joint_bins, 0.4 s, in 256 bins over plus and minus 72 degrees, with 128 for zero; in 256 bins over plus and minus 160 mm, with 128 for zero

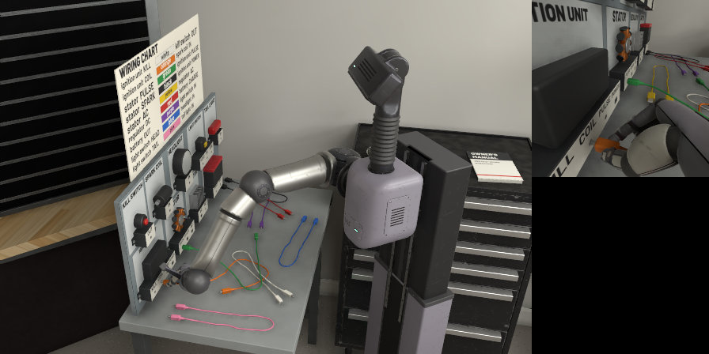R joints 99 -4 12 61 107 74 21, 586 -235 57, 54 -48 -69, -66 -75 0, 1, tips 12 29 104, 14 47 106, 6 37 53, -9 36 47. Torso joints 789. Base. Camera 836 1043 1122, -35 -80 -49, -91 40 -1

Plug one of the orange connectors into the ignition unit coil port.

122 128 129 114 131 134 123 0 128 128 128 128 127 128 128 128 127 128 128 128 128 128 128 128
